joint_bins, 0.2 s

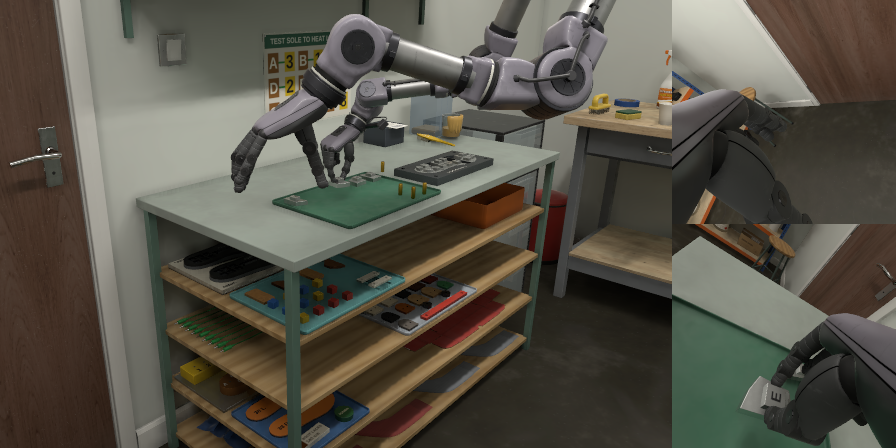R joints 9 14 72 44 -52 -49, 500 -308 928, 4 4 -100, 84 54 6, 10, tips 15 29 124, 22 62 126, 5 45 62, -12 42 56, -28 40 51. L joints 22 23 85 23 -70 -2, 591 426 1132, 0 0 -100, -100 0 0, 96, tips 15 12 123, 26 -105 124, 5 -106 125, -16 -106 122, -40 -102 103. Torso joints 727. Base. Camera 523 1293 1389, -1 -94 -35, -100 1 1

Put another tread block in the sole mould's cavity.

128 128 128 128 128 128 0 128 128 128 128 128 128 128 128 128 128 128 128 128 128 128 128 128 128 128 128 128 255 128 128 128 128 128 128 128 128 128 128 128 128 128 128 128 128 142 114 112
